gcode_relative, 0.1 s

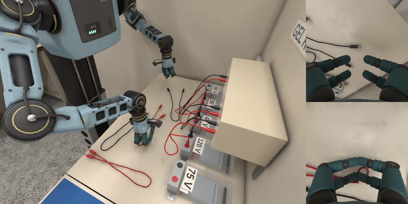R 361 -104 18, 20 2 -98, 10 -100 0, 0, tips 19 -3 108, 19 6 110, -19 6 108, -19 -6 108. L 282 341 88, 14 0 -99, -61 79 -9, 24, tips 19 20 109, 19 -20 109, -19 -20 109, -19 20 109. Base. Camera 582 -470 580, -36 69 -63, 89 45 -2

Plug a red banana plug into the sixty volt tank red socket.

T1 G91 G1 X0.3 Y-0.6 Z-3.5
T2 G91 G1 X0.0 Y0.0 Z0.0 A0.0 B0.0 C0.0 S23.7
